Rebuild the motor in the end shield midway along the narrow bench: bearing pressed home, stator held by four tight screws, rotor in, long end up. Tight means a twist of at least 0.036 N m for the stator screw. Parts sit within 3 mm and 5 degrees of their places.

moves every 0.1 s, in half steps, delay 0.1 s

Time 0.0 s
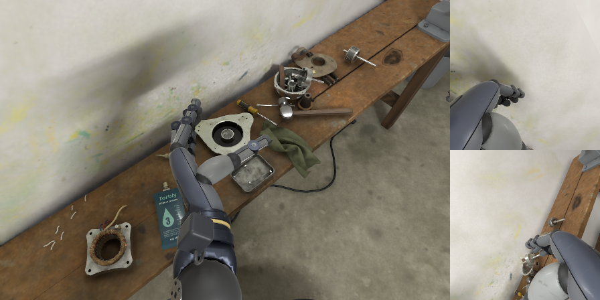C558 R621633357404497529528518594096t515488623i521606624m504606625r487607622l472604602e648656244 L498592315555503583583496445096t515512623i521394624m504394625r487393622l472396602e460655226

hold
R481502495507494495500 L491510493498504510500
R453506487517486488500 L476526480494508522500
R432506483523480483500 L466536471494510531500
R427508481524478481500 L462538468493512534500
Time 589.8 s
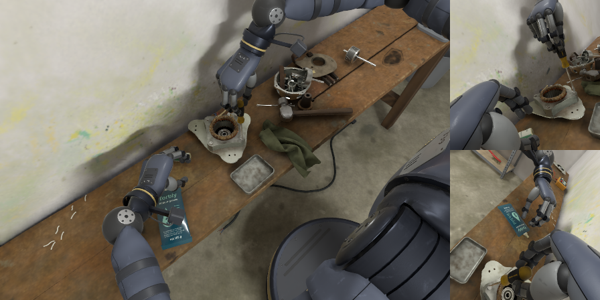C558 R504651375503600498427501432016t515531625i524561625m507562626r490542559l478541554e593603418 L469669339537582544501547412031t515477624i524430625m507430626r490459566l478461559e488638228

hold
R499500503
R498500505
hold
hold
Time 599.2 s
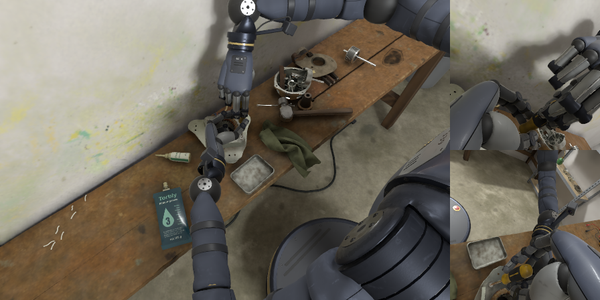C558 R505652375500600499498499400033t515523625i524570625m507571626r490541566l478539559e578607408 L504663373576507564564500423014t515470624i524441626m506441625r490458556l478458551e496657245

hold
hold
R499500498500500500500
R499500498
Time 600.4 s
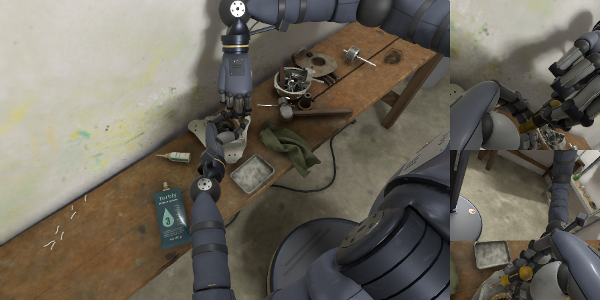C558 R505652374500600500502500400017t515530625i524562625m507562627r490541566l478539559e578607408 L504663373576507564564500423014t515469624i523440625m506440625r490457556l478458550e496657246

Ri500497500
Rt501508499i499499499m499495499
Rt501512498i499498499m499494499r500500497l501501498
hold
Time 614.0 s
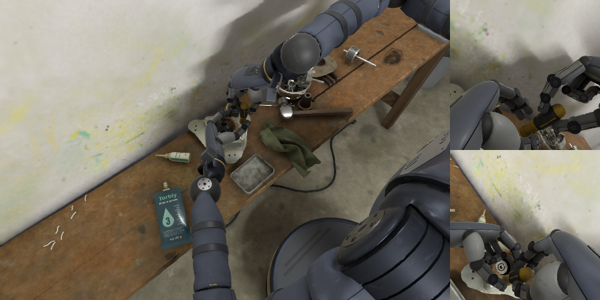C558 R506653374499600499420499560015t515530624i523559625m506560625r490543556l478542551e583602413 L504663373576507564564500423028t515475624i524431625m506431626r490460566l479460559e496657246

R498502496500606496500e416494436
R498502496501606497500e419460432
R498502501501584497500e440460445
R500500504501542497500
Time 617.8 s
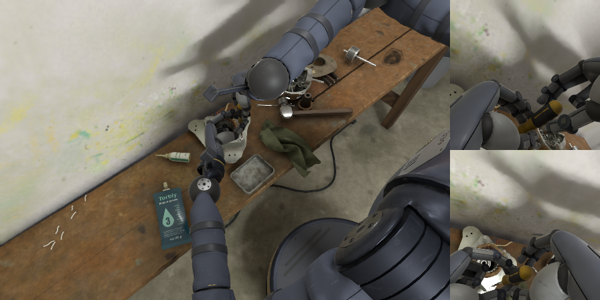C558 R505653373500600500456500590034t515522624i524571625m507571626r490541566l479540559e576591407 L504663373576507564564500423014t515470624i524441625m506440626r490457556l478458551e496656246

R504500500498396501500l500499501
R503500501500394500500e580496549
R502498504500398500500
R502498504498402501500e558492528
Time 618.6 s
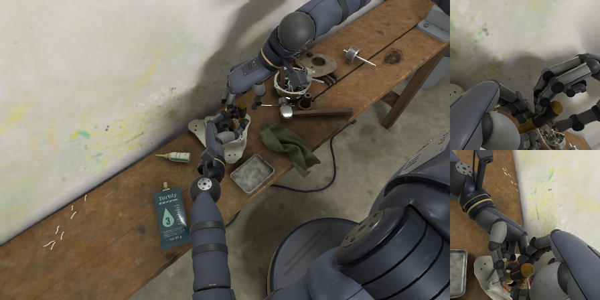C558 R506653374500600501404501473034t515522624i524571625m507571626r490540566l479539560e597589420 L504663373576507564564500423014t515470624i524441625m506440626r490457556l478458551e496657246

R496500502498430501500e493556499
R498500501498428501500e485588491
R499500503500418500500e465584478
R497502503502404499500
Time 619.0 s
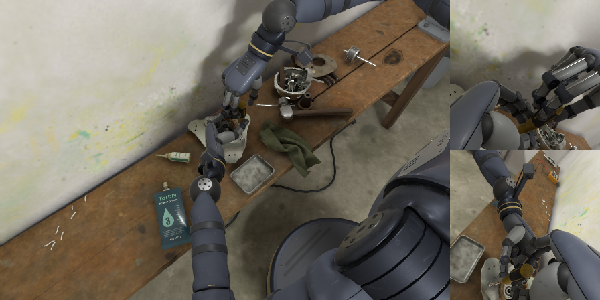C558 R505652375500600500431500428034t515522624i524571625m507571626r490540566l479539560e594604418 L504663373576507564564500423014t515470624i524441625m506440626r490457556l478458551e496656246

R496502502500396500500
R496498500500398500500
R498500496500430500500
R499500494503470501500
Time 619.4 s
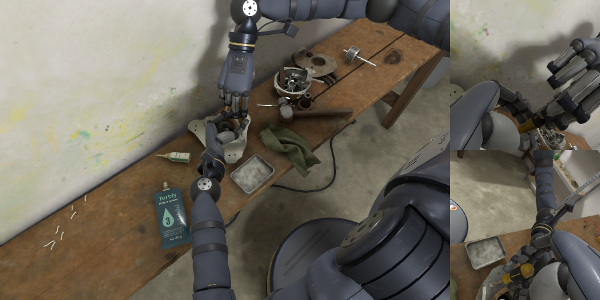C558 R505653375500600499496499400034t515522624i524571625m507571626r490540566l479539560e579607409 L504663373576507564564500423014t515470624i524441625m506440626r490457556l478458551e496656246

R500498496
hold
R500500500
hold
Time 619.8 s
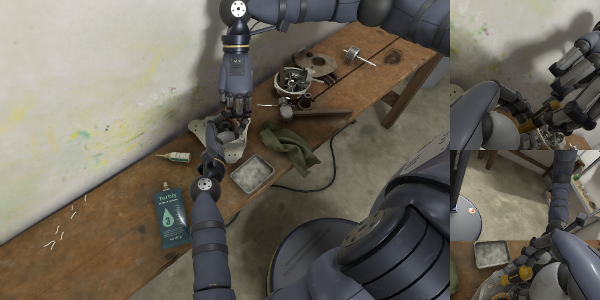C558 R505652374499600500502500400034t515522624i524571625m507571626r490540566l479539560e578607408 L504663373576507564564500423014t515470624i524441625m506440626r490457556l478458551e496656246

Rt500503500i500498500m500496499
Rt500505500i500495500m500494499
Rt500505500
Rt500505500i500495500m500495500
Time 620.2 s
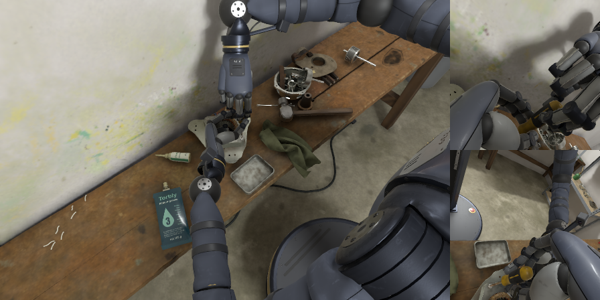C558 R505652374499600500502500400027t515526624i524567625m507567625r490540566l479539560e578607408 L504663373576507564564500423014t515470624i524441625m506440626r490457556l478458551e496656246

Rt500504500i500495500m500496500
Rt500504500i500495500m500496500
Rt500504500i500495500m500495500
Rt500499500i500495500m499500500
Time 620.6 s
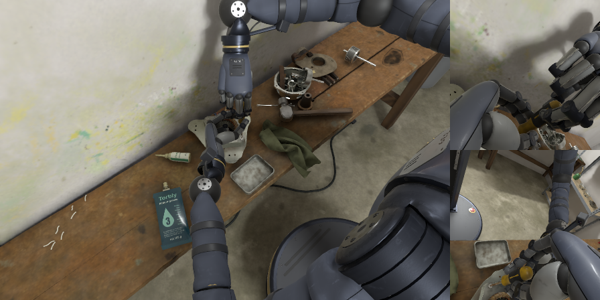C558 R505652374499600500502500400017t515530625i524561626m507562625r490540566l479539560e578607408 L504663373576507564564500423014t515470624i524441625m506440626r490457556l478458551e496656246

Rt500502499i499499499m499499499
Rt501507498i499498499m499498499r500500498l500501499
Rt501510498i499498499m500496499r500500497l501500497
Ri499497499l501501497
Ri499496499r500500497
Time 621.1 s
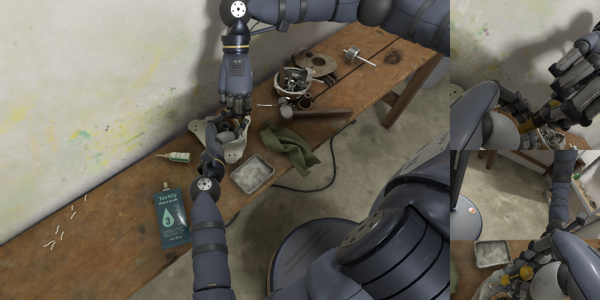C558 R505652374499600500502500400015t515532624i524561625m506562625r490540564l479539557e578607408 L504663373576507564564500423014t515470624i524441625m506440626r490457556l478458551e496656246

Rt500507498r500500497l501500498
Ri499495499l500500498
Rr500500497l500500498 Lt501490498i499505499m500505498
Lt500496499i500502499m500502499
Rr500500497l500501498 Lt500501500i500499500m500499500
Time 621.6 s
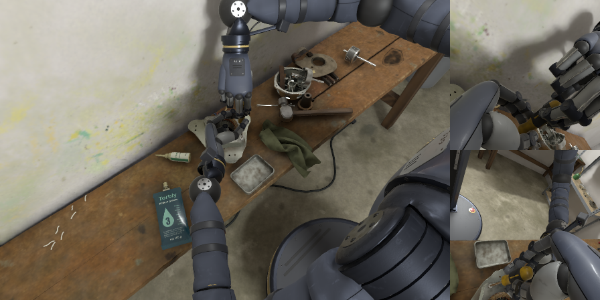C558 R505652374499600500502500400015t515531624i523561626m506562625r490540560l479540554e578607408 L504663373576507564564500423015t515470624i524440625m506440626r490457556l478458551e496656246

Lt500502500i500498500m500498500
Lt500503500i500497500m500497500
Rr499501499l500501498 Lt500504500i500496500m500496500
Lt500504500i500493500m500493500r500501504l500501501
Lt500502500l500502505
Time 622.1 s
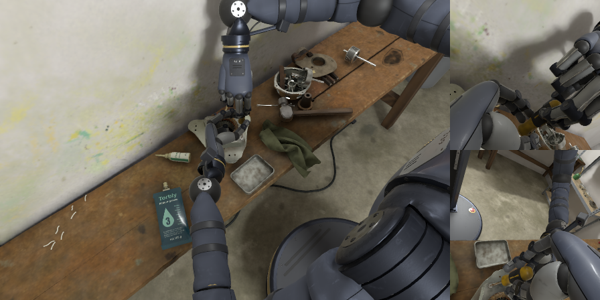C558 R505652374499600500502500400015t515531624i523561626m506562625r490541558l478541552e578607408 L504663373576507564564500423025t515475624i524435625m506435626r490457557l478459551e496656246

Rm500496498r500501499 Lr500502507l500501504
Ll500501503
Lr500499503l500500502
Lr500500502
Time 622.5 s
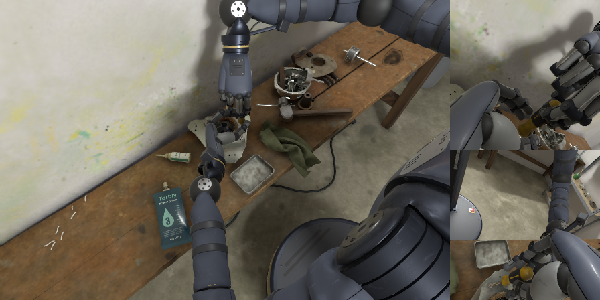C558 R505653374499600500502500400015t515531624i523560626m506561625r490542557l478541551e578607408 L504663373576507564564500423029t515475624i524432625m506431626r490459563l478460556e496656246

Lr500500502l501500502
Lr500501502
R500500500500502500500 Ll500500502
R501500502500534500500e529498522 Ll500500502
R502502504500576500500
R504502505500598500500t501509498r500501499
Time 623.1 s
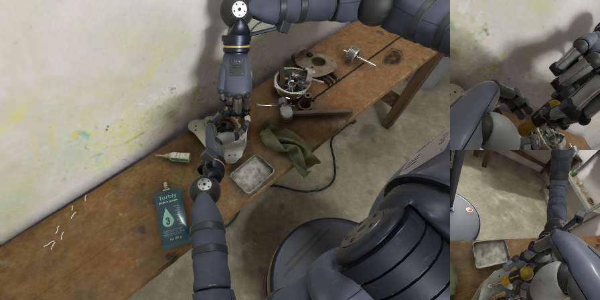C558 R505653374500600501484501401015t514531624i523560626m506561625r490542557l478541551e584607413 L503663373576507564564500423029t515475624i524432625m506431626r490459566l478460559e496657245

R505502502498600501500t501510497e575484544
R504502500498594501500t502511497i500495498m500495498
R504502498498586501500
R503502497499580503500
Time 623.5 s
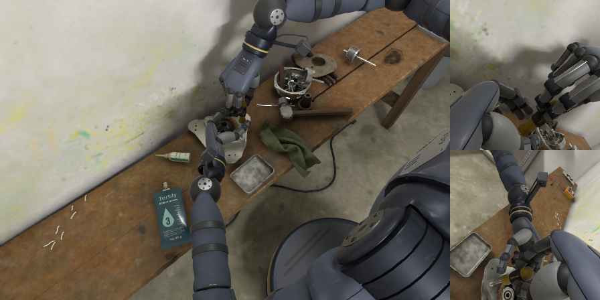C558 R505653375500600501424501435014t514531624i524560625m506561625r490543556l478541551e597602420 L504663373576507564564500423029t515475624i524432625m506431626r490459566l478460559e496657246

R504502498499580503500e513488505
R503502497498580501500
R501502497500582500500
R498502496499590498500
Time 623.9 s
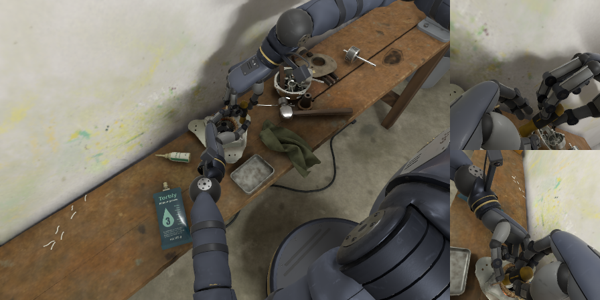C558 R506653374499600500401499488014t515531624i524560625m506561625r490543556l478541551e598600420 L504663373576507564564500423029t515475624i524432625m506431626r490459566l478460559e496656246

R498502494499600498500e443506474
R498502496500604500500
R497502497502606499500e419506454
R497502497501608497500
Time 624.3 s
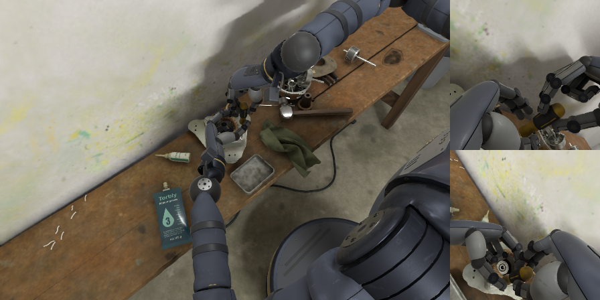C558 R506653373499600499418500557014t515531624i524560625m506561625r490543556l478541551e584602413 L504663373576507564564500423029t515475624i524432625m506431626r490459566l478460559e496657246

R497502497501608497500e413498435
R498502496501608497500e416462431
R497502499501598497500e432464438
R499500503501560497500
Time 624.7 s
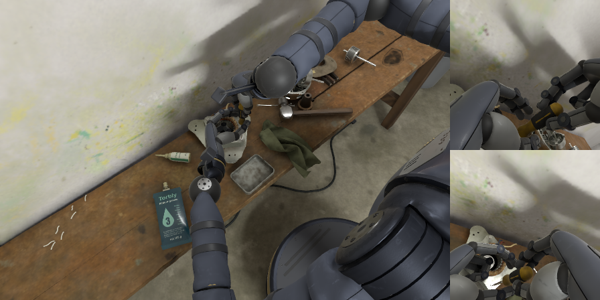C558 R505653373499600500482500598014t515531624i524560625m506561624r490543556l478541551e568598400 L504663373576507564564500423029t515475624i524432625m506431626r490459566l478460559e496656246

R501500506
hold
hold
Rt502508498i499497499m499497499
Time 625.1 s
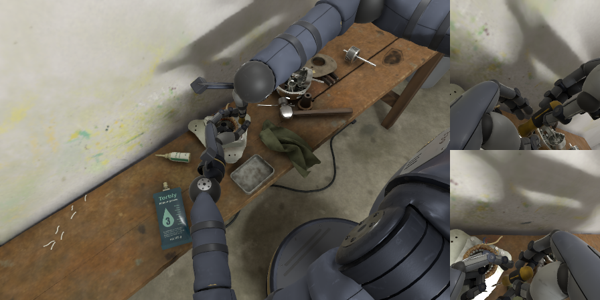C558 R505653374500600500499500600014t515531624i524560625m506561625r490543556l478541551e567598399 L504663374576507564564500423029t515475624i524432625m506431626r490459566l478460559e496656246

hold
Lt500495500i500505500m500506500
Rm500497499
Lt500495500i500505500m500506500
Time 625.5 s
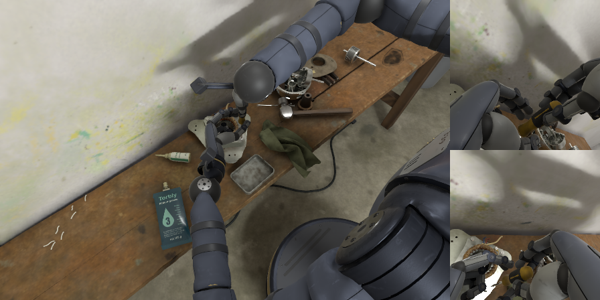C558 R505653374500600500499500600014t515531624i524561625m505561625r490543556l478541551e567598399 L504663373576507564564500423024t515473624i524434625m506434626r490459566l478460559e496656246

Lt500495500i500505500m500506500
Lt500501500i500505500m500506500
Lt500501500i500505500m500506500
Lt500498500i500502500m500502499
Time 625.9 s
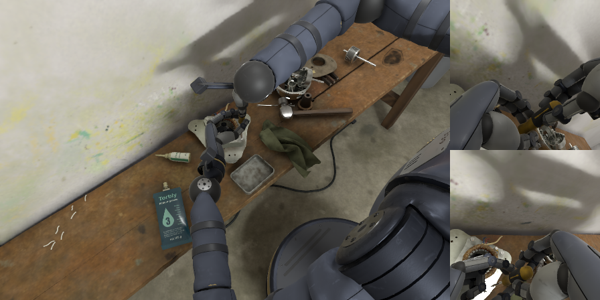C558 R505653374500600500499500600014t515532624i524561625m506561625r490543556l478541551e567598399 L504663373576507564564500423017t515471625i524440626m506440627r490459566l478460559e496656246

Lt500492498i499502499m500503498
Ri499496499m500496499 Lt501487497i499503499m500504497r500500498l501500498
Rt502507498m500497499 Lt501485496i499505498m500507497r500500497
Lt501487496l501500497
Rt501505499i499497499m500498499 Li499506498r500500497
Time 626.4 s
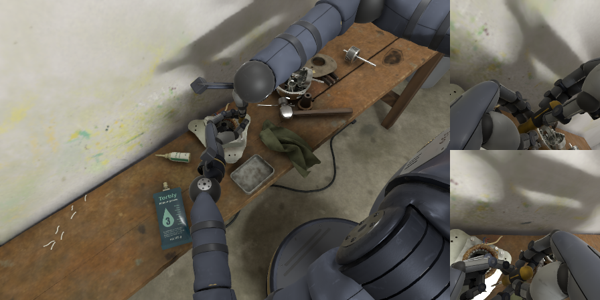C558 R505653374500600500499500600015t515531624i524561625m506561625r490543556l478541551e567598399 L504663373576507564564500423014t515469624i524440625m506440626r490459563l479460557e496656246

Rt500501500i500499500m500499500 Lr500500497l500500498
Rt500499500i500501500m500501500 Lt501488497l500500498
Rt500498500i500503500m500503500 Lr500500497l500500498
Rt500497500i500504500m500504500
Rt500496500i500506500m500505500r500500501 Lr500499497l500499498
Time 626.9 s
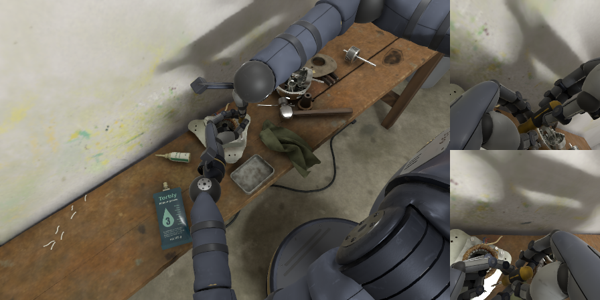C558 R505653374500600500499500600019t515529624i524563625m506563625r490543556l478541551e567598399 L504663373576507564564500423014t515469624i524440625m507440626r490460560l479460554e496656246

Rt500494500i500507500m500506500r500498503l501498503
Rm500505500r500498506l500498505
Rr500499504l500499504 Lr499499498l500499498
Rr500500502l500500502
